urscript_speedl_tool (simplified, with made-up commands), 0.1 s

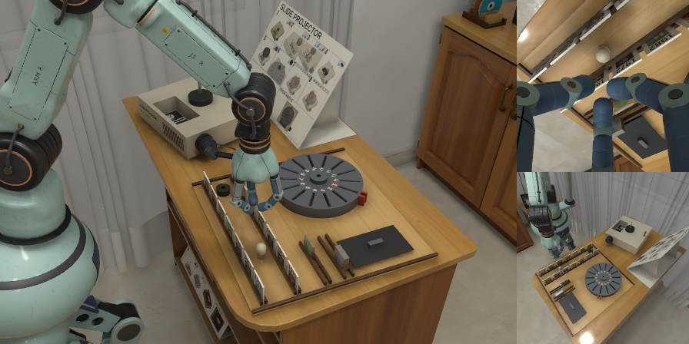R -5 761 872, 1 100 0, 73 0 69, 12, tips 0 -16 143, 11 6 142, -11 6 142. Base. Camera 918, 0 61 79, 100 0 0

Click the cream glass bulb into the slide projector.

speedl(in_tool([-0.021, 0.013, 0.095, -0.04, -0.02, 0.71]), a=5)
rq_move(226)
set_thumb([0.000, -0.121, 0.065])
set_index([0.163, 0.088, 0.095])
set_middle([-0.164, 0.088, 0.095])
set_base([0.000, 0.000, 0.00])
